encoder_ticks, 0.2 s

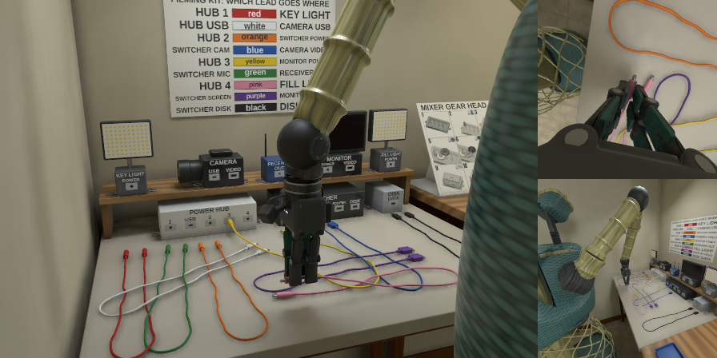R joints 138 10 32 132 -66 -31 15, 510 -39 72, 1 0 -100, 92 -38 1, 10. Torso joints 596. Base. Camera 21 451 431, 73 -63 -26, -65 -76 -1
3618,2161,2417,3547,1298,1697,2216,10,596,0,0,2048

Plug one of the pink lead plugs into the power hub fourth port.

3653,2209,2457,3545,1358,1623,2175,6,596,0,0,2048
